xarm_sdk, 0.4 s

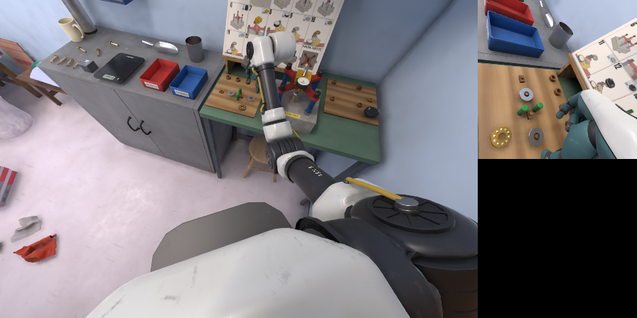R 638 -270 909, -1 -2 -100, 99 16 -1, 35, tips 15 12 124, 15 81 125, 6 43 74, -10 40 66, -21 39 60. Base. Camera 89 -24 1384, 44 -16 -89, -30 -95 2
arm.set_servo_cartesian([638.2, -270.0, 909.0, -179.4, 0.9, 98.9])
arm.set_gripper_position(308)
arm.move_thumb(14.9, 12.4, 124.1)
arm.move_index(14.9, 81.0, 125.1)
arm.move_middle(6.4, 43.4, 74.4)
arm.move_ring(-9.8, 40.3, 65.8)
arm.move_little(-21.5, 39.1, 59.7)
base.move(0.0, 0.0, 0.0)

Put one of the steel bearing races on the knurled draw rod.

arm.set_servo_cartesian([641.0, -267.9, 872.0, -179.9, 0.2, 98.9])
arm.set_gripper_position(309)
arm.move_thumb(14.4, 12.5, 124.2)
arm.move_index(15.0, 80.8, 125.1)
arm.move_middle(6.4, 43.2, 73.7)
arm.move_ring(-9.8, 40.4, 65.7)
arm.move_little(-20.8, 39.0, 59.3)
base.move(-0.2, 0.0, 0.0)
